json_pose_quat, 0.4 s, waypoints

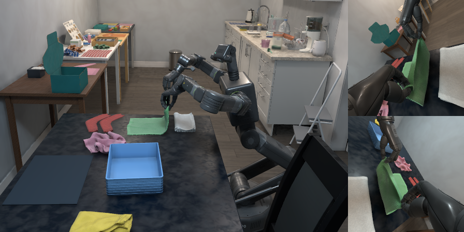R 469 -115 954, 13 3 -99, 72 68 12, 0, tips 16 44 123, 21 54 125, 4 54 125, -12 49 122, -28 51 109. L 472 98 927, 13 -3 -99, -66 74 -11, 1, tips 15 -41 123, 20 -57 126, 5 -56 124, -12 -51 122, -28 -53 109. Base. Camera 481 2012 1632, -2 -93 -37, -100 1 2
{"right": {"position": [0.469, -0.115, 0.954], "rotation": [0.054, 0.397, 0.915, 0.042], "gripper": 0.000, "thumb": [0.016, 0.044, 0.123], "index": [0.021, 0.054, 0.125], "middle": [0.004, 0.054, 0.125], "ring": [-0.012, 0.049, 0.122], "little": [-0.028, 0.051, 0.109]}, "left": {"position": [0.472, 0.098, 0.927], "rotation": [0.054, -0.357, 0.932, -0.039], "gripper": 0.001, "thumb": [0.015, -0.041, 0.123], "index": [0.020, -0.057, 0.126], "middle": [0.005, -0.056, 0.124], "ring": [-0.012, -0.051, 0.122], "little": [-0.028, -0.053, 0.109]}, "base": [0.000, 0.000, 0.000]}

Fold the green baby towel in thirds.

{"right": {"position": [0.437, -0.115, 0.917], "rotation": [0.002, 0.384, 0.923, 0.001], "thumb": [0.016, 0.050, 0.121], "index": [0.020, 0.049, 0.123], "middle": [0.005, 0.052, 0.124]}, "left": {"position": [0.442, 0.097, 0.891], "rotation": [0.000, -0.361, 0.932, 0.000], "gripper": 0.000, "thumb": [0.017, -0.059, 0.116], "index": [0.020, -0.043, 0.120], "middle": [0.004, -0.053, 0.123]}}
